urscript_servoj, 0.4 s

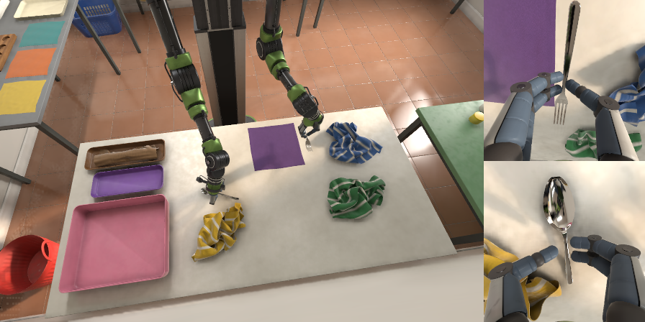R joints -16 27 44 -36 -44 -121, 639 -107 18, -2 -1 -100, -92 39 1, 16, tips 0 -17 129, 12 16 131, -12 16 131. L joints 15 -9 100 -37 -79 -102, 407 370 77, 5 -3 -100, 2 100 -3, 3, tips 0 10 144, 12 -10 146, -12 -10 146. Torso joints 765. Base. Camera 994 -20 1057, -44 4 -90, 13 99 -1
servoj([-0.2815, 0.4749, 0.7624, -0.6221, -0.7766, -2.1188]) # right
rq_move(222) # right
set_thumb([0.000, -0.017, 0.129]) # right
set_index([0.012, 0.016, 0.131]) # right
set_middle([-0.012, 0.016, 0.131]) # right
servoj([0.2648, -0.1518, 1.7518, -0.6378, -1.3806, -1.7849]) # left
rq_move(249) # left
set_thumb([0.000, 0.010, 0.144]) # left
set_index([0.012, -0.010, 0.146]) # left
set_middle([-0.012, -0.010, 0.146]) # left
set_torso([0.765])
set_base([0.000, 0.000, 0.0000])

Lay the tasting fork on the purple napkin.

servoj([-0.2975, 0.5851, 0.5430, -0.6980, -0.7654, -2.0531]) # right
rq_move(223) # right
set_index([0.012, 0.016, 0.130]) # right
set_middle([-0.012, 0.016, 0.130]) # right
servoj([0.2648, -0.1524, 1.7528, -0.6377, -1.3805, -1.7849]) # left
rq_move(255) # left
set_thumb([0.000, 0.006, 0.142]) # left
set_index([0.012, -0.005, 0.144]) # left
set_middle([-0.012, -0.005, 0.144]) # left
set_base([0.000, 0.000, 0.0001])
